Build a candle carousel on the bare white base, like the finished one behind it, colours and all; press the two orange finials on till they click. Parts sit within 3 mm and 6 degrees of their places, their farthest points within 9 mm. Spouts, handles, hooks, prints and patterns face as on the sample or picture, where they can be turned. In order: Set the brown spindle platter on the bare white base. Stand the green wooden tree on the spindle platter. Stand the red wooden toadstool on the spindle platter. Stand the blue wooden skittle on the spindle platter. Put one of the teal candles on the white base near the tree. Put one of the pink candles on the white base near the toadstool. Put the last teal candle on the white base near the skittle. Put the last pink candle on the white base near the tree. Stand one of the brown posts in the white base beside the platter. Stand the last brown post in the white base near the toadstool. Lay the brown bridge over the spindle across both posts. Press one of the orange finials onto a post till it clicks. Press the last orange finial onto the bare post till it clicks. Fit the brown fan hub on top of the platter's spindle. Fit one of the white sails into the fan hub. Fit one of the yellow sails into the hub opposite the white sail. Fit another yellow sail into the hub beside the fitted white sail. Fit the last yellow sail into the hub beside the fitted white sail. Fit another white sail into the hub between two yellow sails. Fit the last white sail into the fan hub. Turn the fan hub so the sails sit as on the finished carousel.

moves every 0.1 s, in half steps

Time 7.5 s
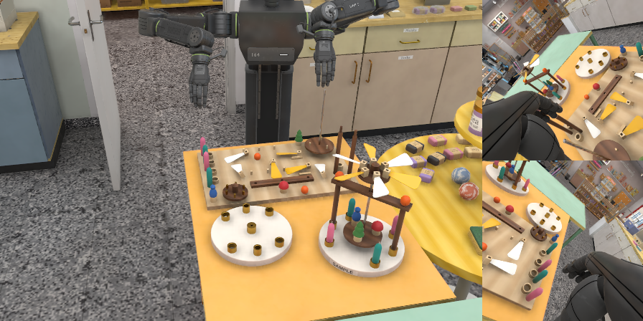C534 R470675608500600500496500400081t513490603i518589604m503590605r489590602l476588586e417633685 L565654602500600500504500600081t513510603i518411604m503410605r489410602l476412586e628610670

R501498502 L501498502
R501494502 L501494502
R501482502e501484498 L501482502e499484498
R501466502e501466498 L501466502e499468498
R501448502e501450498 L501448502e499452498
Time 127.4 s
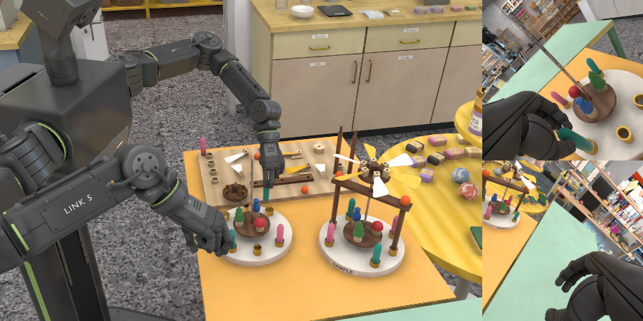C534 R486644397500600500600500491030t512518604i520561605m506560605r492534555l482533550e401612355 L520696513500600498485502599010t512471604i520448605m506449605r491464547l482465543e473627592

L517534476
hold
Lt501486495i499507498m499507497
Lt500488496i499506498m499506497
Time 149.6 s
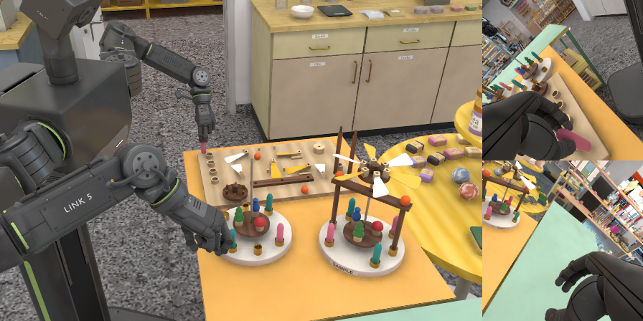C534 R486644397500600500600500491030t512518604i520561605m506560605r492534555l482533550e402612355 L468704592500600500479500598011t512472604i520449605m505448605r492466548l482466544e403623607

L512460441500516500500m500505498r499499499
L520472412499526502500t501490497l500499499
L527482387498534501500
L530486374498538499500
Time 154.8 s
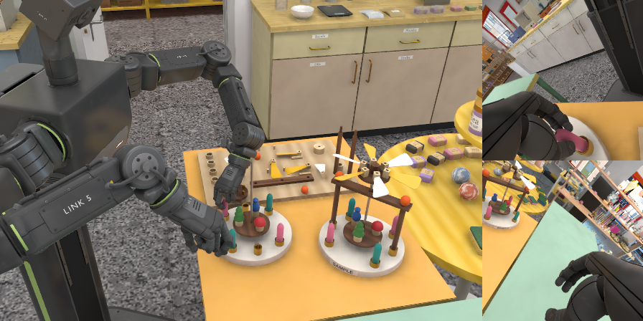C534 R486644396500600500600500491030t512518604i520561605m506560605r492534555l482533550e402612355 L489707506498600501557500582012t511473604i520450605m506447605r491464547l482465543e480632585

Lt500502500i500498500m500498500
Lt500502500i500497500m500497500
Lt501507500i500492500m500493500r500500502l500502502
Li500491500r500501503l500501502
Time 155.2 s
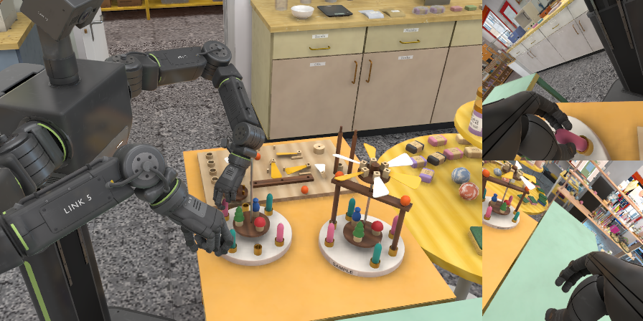C534 R486644397500600500600500491030t512518604i520561605m506560605r492534555l482533550e401612355 L489707506498600501557500582018t511475604i520446605m506443605r491464547l482465543e480632585

Li500494500m500497500r500502506l500502505
Ll500501503
L498488501r500500503l501502503
L498470501t500501501m500501501r500500503l501501502
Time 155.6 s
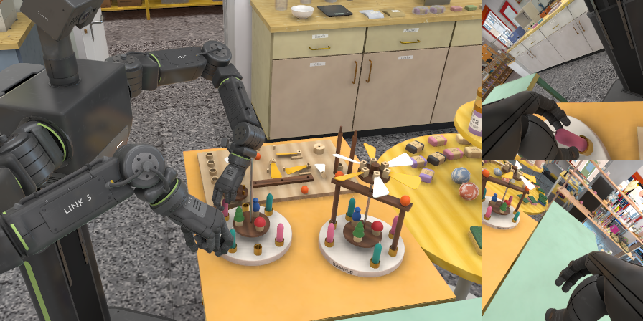C534 R486644397500600500600500491030t512518604i520561605m506560605r492534555l482533550e401612355 L489707506498600501557500582027t512480604i520440605m506440605r492466553l482467547e479632585

L503454505500496500500r500500502e493478511
L512444509500490500500e487474517
L533446524500474500500r500500501l500500501e476476527
L560454539500454500500e465476536
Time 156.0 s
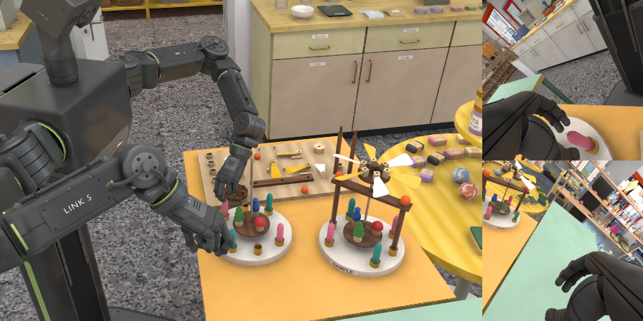C534 R486644397500600500600500491030t512518604i520561605m506560605r492534555l482533550e401612355 L491699507498600501552500585028t512481605i520440605m506441606r492466555l482468549e477628588

L579462553498436499500l500499501
L589466560498424499500
L594468565500420500500
L600466567500418500500
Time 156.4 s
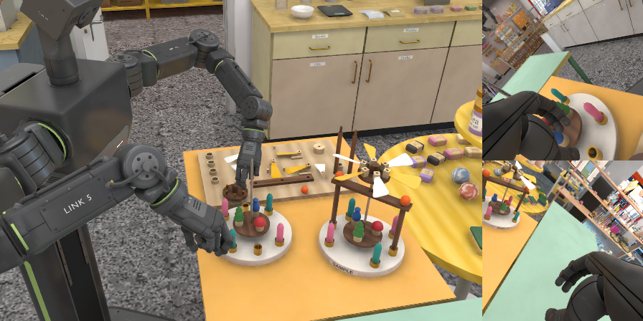C534 R486644397500600500600500491030t512518604i520561605m506560605r492534555l482533550e401612355 L505693516498600500517500599028t512481605i520440605m506441606r492466555l482467550e470626594

L605464570501418498500
L609462571501420498500
L609462571501420498500
L607464571501418498500
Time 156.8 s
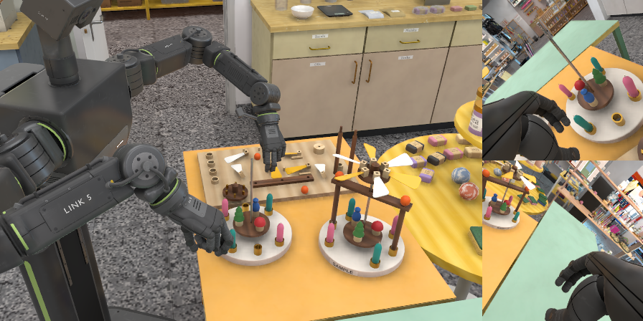C534 R486644397500600500600500491030t512518604i520561605m506560605r492534555l482533550e401612355 L522688527498600499472500596028t512481605i520440605m506441606r492466555l482467550e465624598

L605464570501418498500
L605464570501418498500e507486498
L608464569502418499500e517484490
L610462569502418499500e524484482
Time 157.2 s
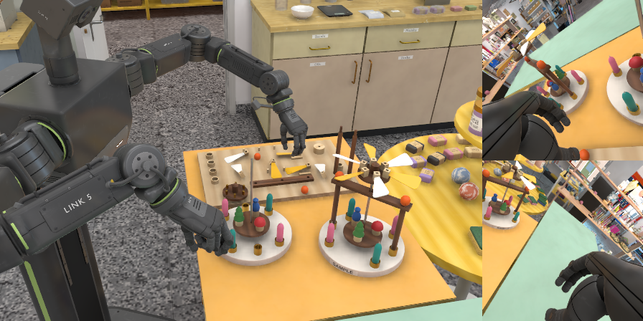C534 R486643397500600500600500491030t512518604i520561605m506560605r492534555l482533550e401612355 L539682539498600499433500574028t512481605i520440605m506441606r492466555l482467550e465622598

L612462570503418497500e534484476
L609462571503418497500e539484471
L606464568503418497500e545482465
L602464565502418499500e551480456
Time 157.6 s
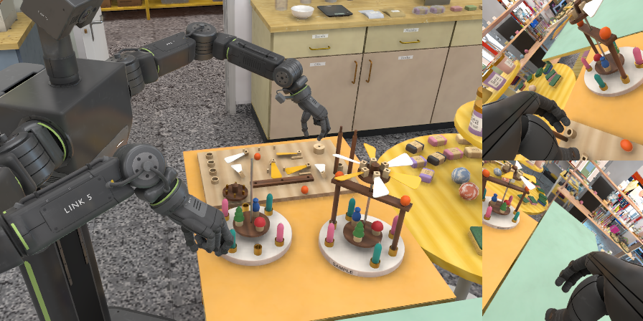C534 R486644397500600500600500491030t512518604i520561605m506560605r492534555l482533550e401612355 L557676550499600499407499537028t512481605i520440605m506441606r492466555l482467550e471620594

L599466564502420499500
L599466562502420499500
L587476555503430497500
L566492541503446497500
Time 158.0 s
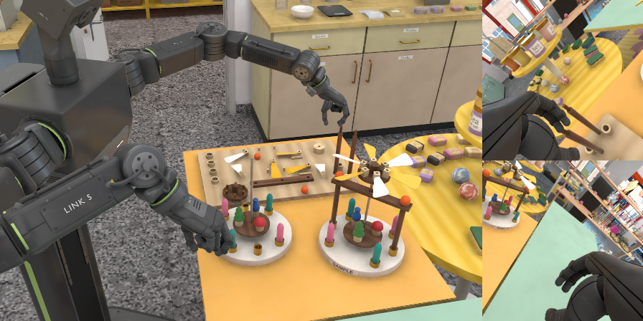C534 R486644397500600500600500491030t512518604i520561605m506560605r492534555l482533550e401612355 L573672560499600498400499494028t512481605i520440605m506441606r492466555l482467550e480617585

L541504526502464499500
hold
L505504504502492499500
hold
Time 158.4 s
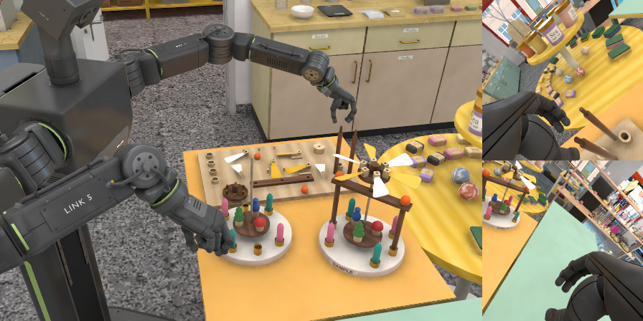C534 R486644397500600500600500491030t512518604i520561605m506560605r492534555l482533550e401612355 L579672564500600499402499479028t512481605i520440605m506441606r492466555l482467550e484618581

L498500499
hold
L498502499
L499512498
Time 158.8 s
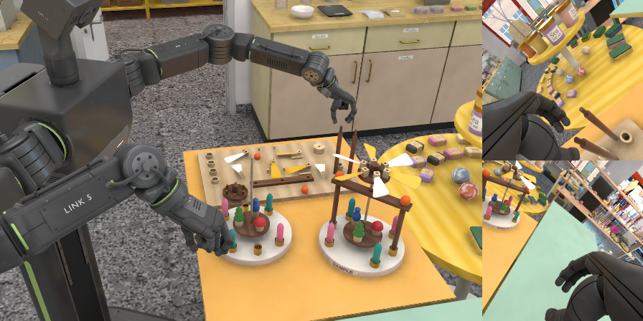C534 R486644397500600500600500491030t512518604i520561605m506560605r492534555l482533550e401612355 L579673564500600500402500478028t512481605i520440605m506441606r492466555l482467550e484618580

L499522496502500501500
L497532495
L497536495
L499536498
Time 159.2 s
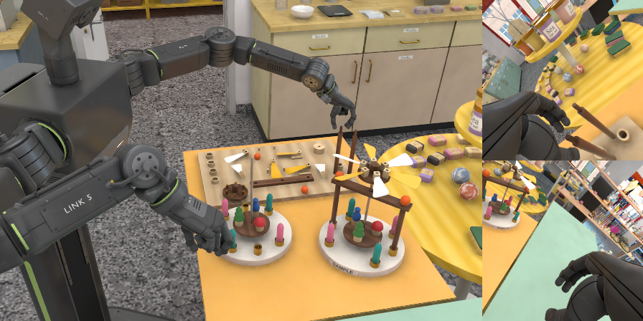C534 R486644397500600500600500491030t512518604i520561605m506560605r492534555l482533550e401612355 L579678563500600500402500478028t512481605i520440605m506441606r492466555l482467550e484619580

L498536499
L498534501
L498532501
L496522501
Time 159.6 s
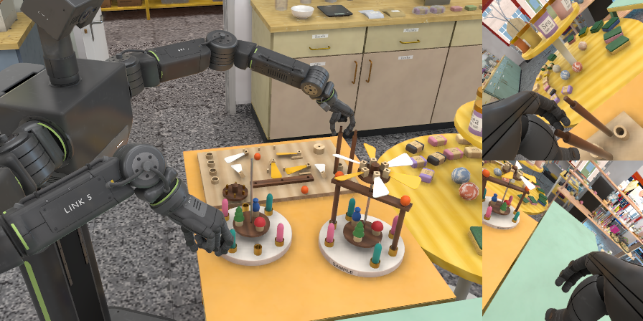C534 R486644397500600500600500491030t512518604i520561605m506560605r492534555l482533550e401612355 L579684563500600501402500478028t512481605i520440605m506441606r492466555l482467550e485622579

hold
hold
hold
hold
L498500499t501494500i500504500m500506500
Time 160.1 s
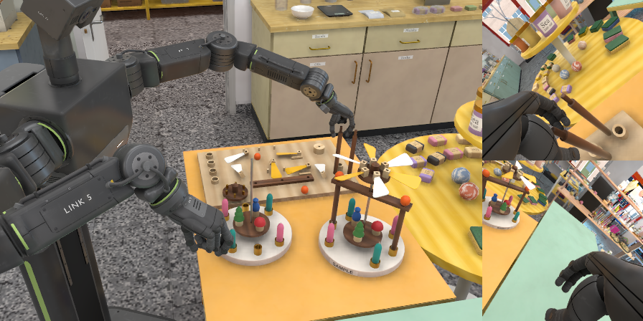C534 R486644397500600500600500491030t512518604i520561605m506560605r492534555l482533550e401612355 L579684563500600501402500478028t512481605i520440605m506441606r492466555l482467550e485622579

hold
L498502499t500494500i500504501m500506500
Lt500495500i500504501m500506500
L498502499t500495500i500505500m500506500
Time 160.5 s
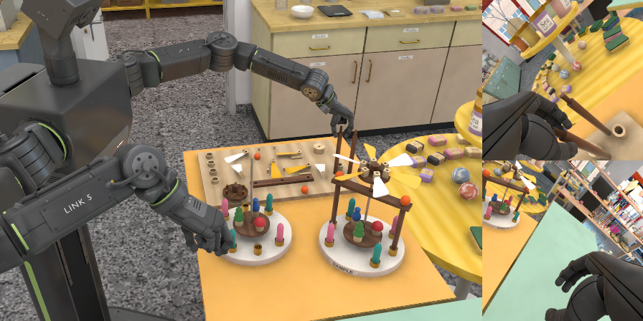C534 R486644397500600500600500491030t512518604i520561605m506560605r492534555l482533550e401612355 L579685563500600501402500478014t513474605i520445606m506449606r492466555l482467550e485623579

Lt500495500i500507500m500506500
Lt500495499i500507499
Lt500495498i500503499m500503498
Lt501491497i499503498m499505497r500500498l500500498
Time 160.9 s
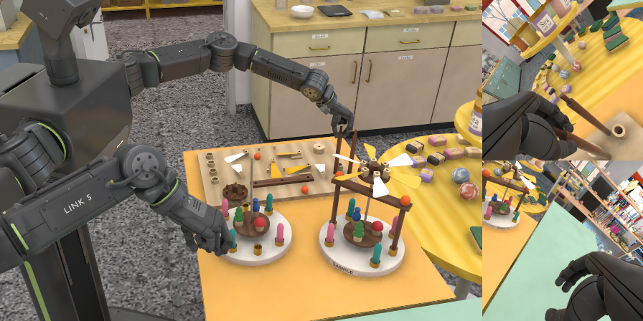C534 R486644397500600500600500491030t512518604i520561605m506560605r492534555l482533550e401612355 L579685563500600501402500478008t513472605i520451605m506451606r492466555l482467550e485623578

L498500501t501489496l501500498
Li499504499m499506498r500500497
Lt500490497m500506497l501499498
Lr500500498
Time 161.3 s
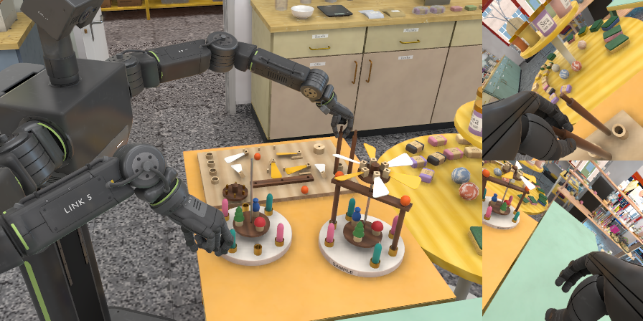C534 R486644397500600500600500491030t512518604i520561605m506560605r492534555l482533550e401612355 L579685563500600501402500478007t513471604i520451605m505451605r492466552l483466547e485623578

L496496499r500500498l500500498
L496482499
L494464498501502498500r500500498l500500498e497482503
L482454489501510498500
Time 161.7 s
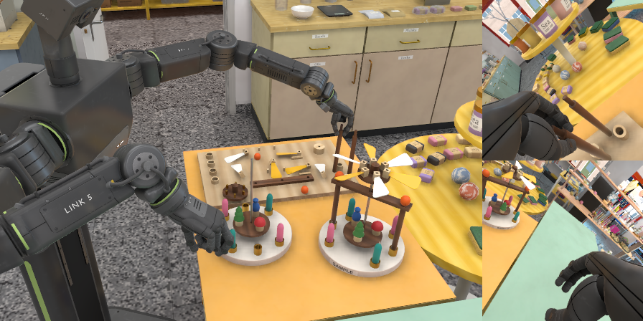C534 R486644397500600500600500491030t512518604i520561605m506560605r492534555l482533550e401612355 L579682563500600501402500479007t513471604i520451605m505451605r492466550l482466545e485622579

L467452478501522498500
L442462461500540500500r500499498l500499498
L421472449500556500500
L403480436498568499500t500488496i499505498m499507497
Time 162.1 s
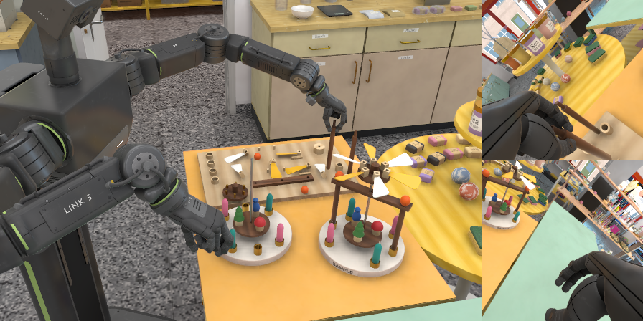C534 R486644397500600500600500491030t512518604i520561605m506560605r492534555l482533550e401612355 L570677557501600501400501501007t513471604i520451605m505451605r492465548l482465543e479619586

L393484429498574499500t500486496i499506498r500499499l500499499
L388482426498572499500t500486495m499508497
L384482423498570499500
L383482420498570499500m500509496r499499499
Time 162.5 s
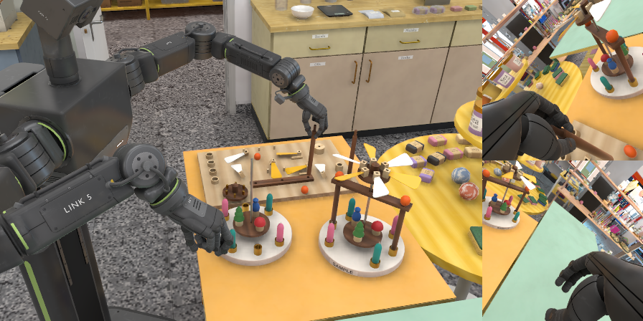C534 R486644397500600500600500491030t512518604i520561605m506560605r492534555l482533550e401612355 L553674545502600500408502539006t513470604i520451605m504451606r492465547l482465543e469620595

L381484420498572501500
L381484420498572501500
L380484422498572501500
L382484422498572499500
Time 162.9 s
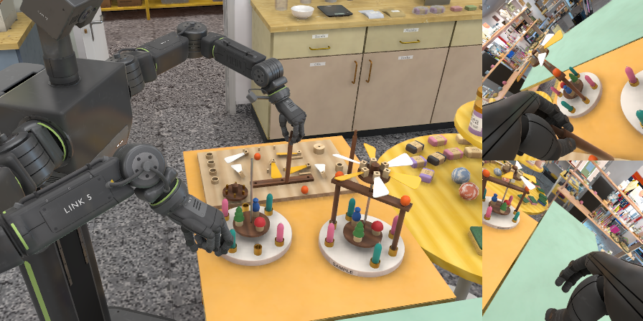C534 R486644397500600500600500491030t512518604i520561605m506560605r492534555l482533550e401612355 L534672532502600499430502571006t513470604i520451605m505451606r491464547l482465543e463621599

L384484423498574501500
L390484426498574501500e496494499
L397486430498574501500e505492495
L413496441498566501500e512494493
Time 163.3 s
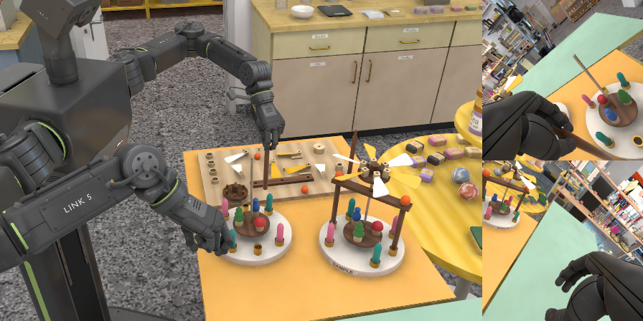C534 R486644397500600500600500491030t512518604i520561605m506560605r492534555l482533550e401612355 L517670521502600498463503593006t513470604i520451605m505451606r491464547l482465543e461620600

L430510454498554501500e515498492
L453524468498534501500t499487495
L470532481
L484528491t498492497i499504498m500507496
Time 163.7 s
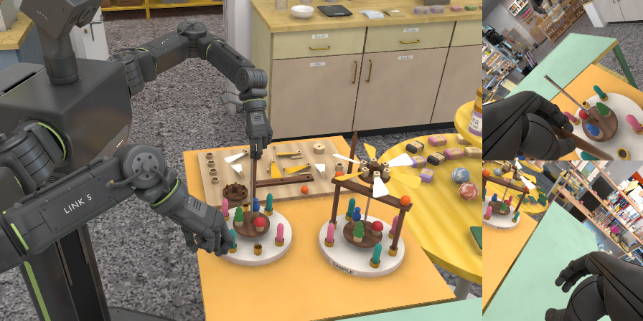C534 R486644397500600500600500491030t512518604i520561605m506560605r492534555l482533550e401612355 L510673515501600497482503598006t513470604i520451605m505451606r491464547l482465543e463620599

hold
L496506499500502500500
Li499503499m500506497
hold
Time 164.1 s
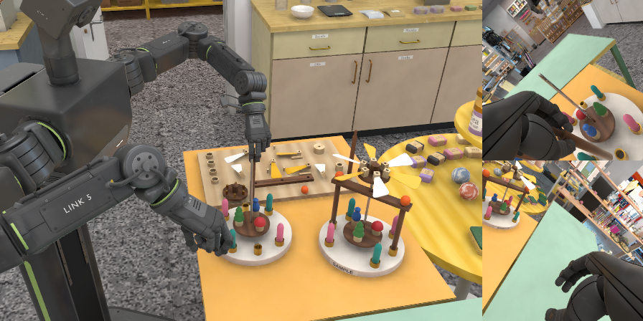C534 R486644397500600500600500491030t512518604i520561605m506560605r492534555l482533550e401612355 L509675515500600497483503598007t512471604i520452605m505452605r491464547l482465543e463621599

hold
L487500501
L475500499502500499500
L468500497
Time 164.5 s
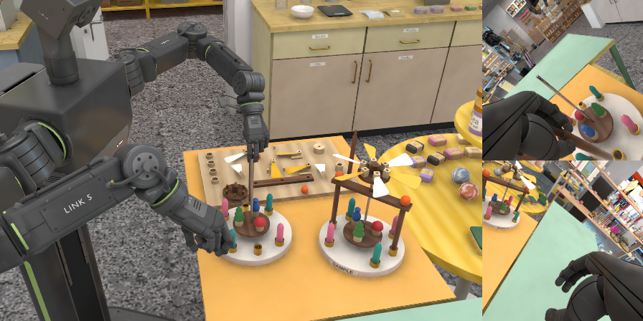C534 R486644397500600500600500491030t512518604i520561605m506560605r492534555l482533550e401612355 L507675515501600497483503598007t512471604i520451605m505452605r491464547l482465543e463621599

L466500497505500497500
L472502496
L482504499
L490508497
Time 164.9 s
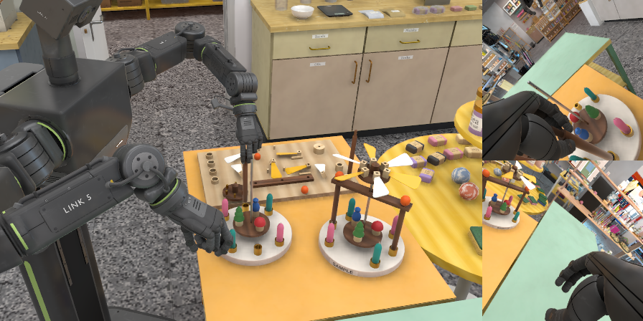C534 R486644397500600500600500491030t512518604i520561605m506560605r492534555l482533550e401612355 L503675515502600499483501598007t512471604i520451605m505452605r491464547l482465543e461621600

L497510497
L499510498
L501512498
L501512498
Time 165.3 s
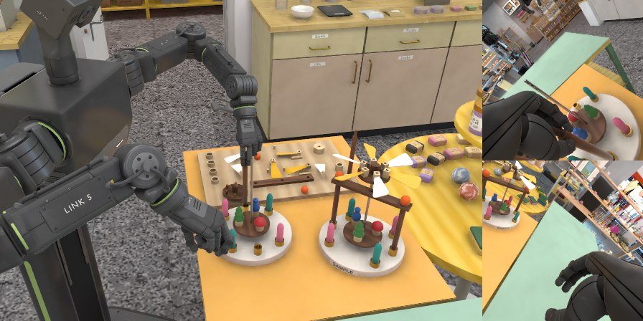C534 R486644397500600500600500491030t512518604i520561605m506560605r492534555l482533550e401612355 L504677514502600499483501599007t512471604i520451605m505452605r491464547l482465543e462621600

L501512498
L501512498
L501512498
L498516499
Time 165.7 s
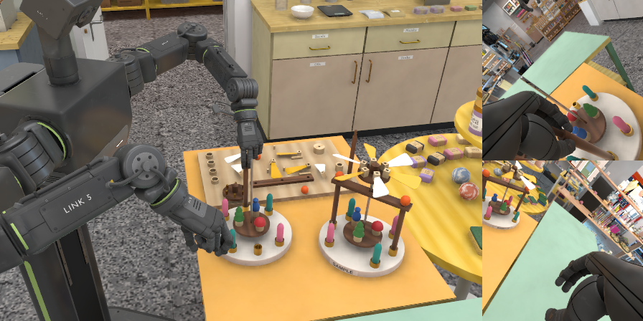C534 R486644397500600500600500491030t512518604i520561605m506560605r492534555l482533550e401612355 L504679514502600499483501598007t512471604i519451605m505452605r491464547l482465543e462622599

L498520501t500490497m500507497
L497518503t500488496
Lt500487496i499504499m500508497
Lt500486495i499505498m500508496
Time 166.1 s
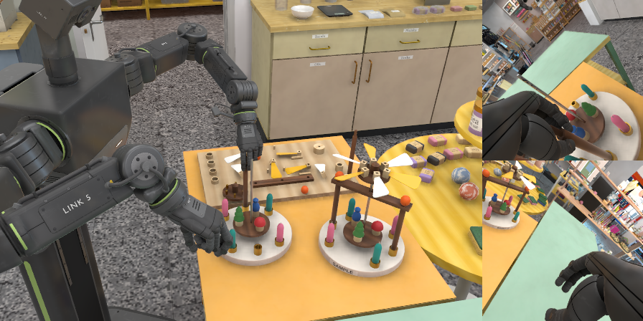C534 R486644397500600500600500491030t512518604i520561605m506560605r492534555l482533550e401612355 L504681514502600499483501598006t512470604i519451605m505452605r491464547l482465543e463622599

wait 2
L498504501t500493498i500502499m500504498
L498502501t500500501i500500501m500500501
L498498501t500501500i500499500m500499500
Lt500502500i500498500m500498500
L498510499492500500500t500502499i500498499m500498499
